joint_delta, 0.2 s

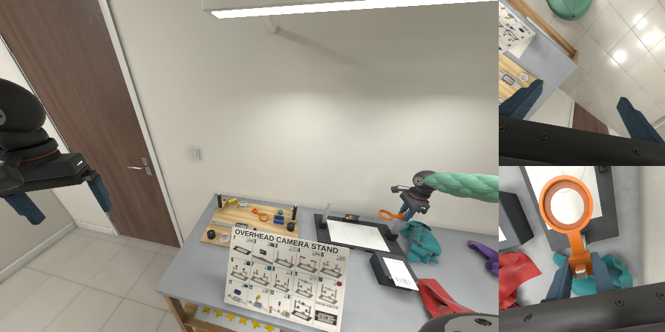R joints 42 100 -69 89 100 -63 108, 477 -909 184, 0 1 -100, 86 -51 0, 27. L joints 107 65 -82 136 -68 100 -106, 499 252 538, 0 0 -100, 0 100 0, 110. Torso joints 861. Base. Camera 146 -30 796, 83 -25 -50, -29 -96 0

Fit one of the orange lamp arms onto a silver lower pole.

R498498497498500505499473
